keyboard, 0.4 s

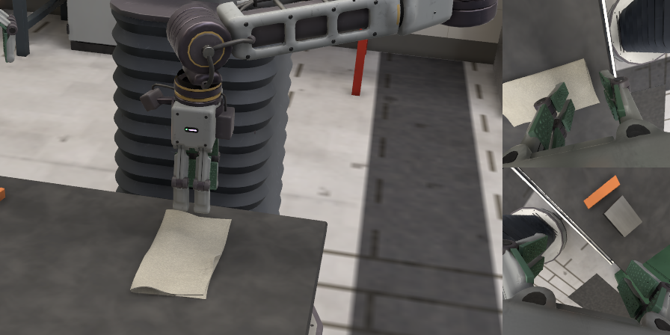R -396 462 1166, 0 100 0, -95 0 -31, 112. L -45 593 1044, 1 100 6, 14 -6 99, 52. Camera 650, 3 47 88, 100 -6 0

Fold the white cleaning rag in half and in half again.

L> d1 f25 s1 j1
